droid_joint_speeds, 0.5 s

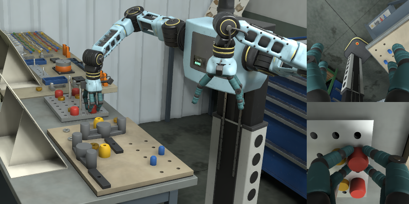R joints 72 102 -97 117 -98 66 122, 315 -458 41, 0 0 -100, 27 96 0, 13, tips 19 -14 129, 19 15 130, -19 15 130, -19 -17 130. L joints 116 66 -91 102 106 -110 164, 433 316 334, 0 0 -100, 57 -82 0, 112, tips 19 66 131, 19 -66 131, -19 -66 131, -19 66 131. Torso joints 753. Base. Camera 1522 1199 831, -64 -68 -35, -74 67 5

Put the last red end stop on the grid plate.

[0.08, 0.07, 0.17, 0.12, 0.09, 0.23, 0.04, 0.86, 0.001, -0.002, 0.000, 0.000, 0.002, 0.001, 0.000, 0.000, 0.000, 0.000, 0.000, 0.000, 0.00, 0.00, 0.00, 0.00, 0.00, 0.00, 0.00, 0.00, 0.000, 0.000, 0.000, 0.000, 0.000, 0.000, 0.000, 0.000, 0.000, 0.000, 0.000, 0.000, 0.000, 0.000, 0.000, 0.000]
